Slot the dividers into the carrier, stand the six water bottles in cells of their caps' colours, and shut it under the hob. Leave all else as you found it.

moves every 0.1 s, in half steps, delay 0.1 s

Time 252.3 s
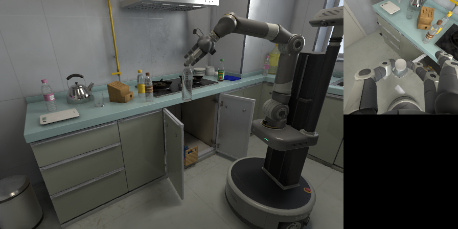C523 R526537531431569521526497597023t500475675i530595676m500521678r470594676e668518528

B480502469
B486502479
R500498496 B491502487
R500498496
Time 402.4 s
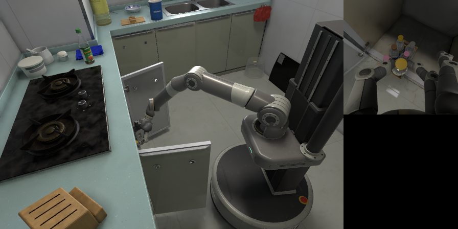C543 R422766469450572452429497570023t500476675i530599675m500523678r470594676e520649470

R504530499
R503530497
R503534495
R499536496
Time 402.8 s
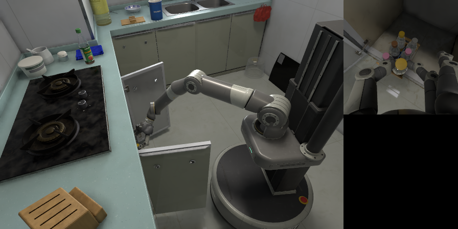C543 R422773469450572452428498570023t500476675i530599675m500523678r470594676e520654470

R500544498
R500558498
R498568499
R498564499
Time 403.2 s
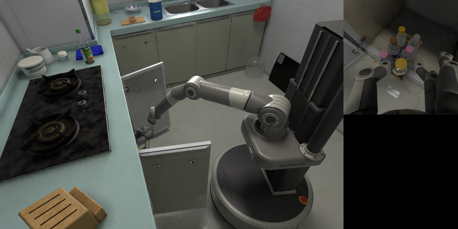C543 R422785468450572451428498570023t500476675i530599675m500523678r470594676e519669469

R500550498500500500500
R500536500
R500526500
R502512500
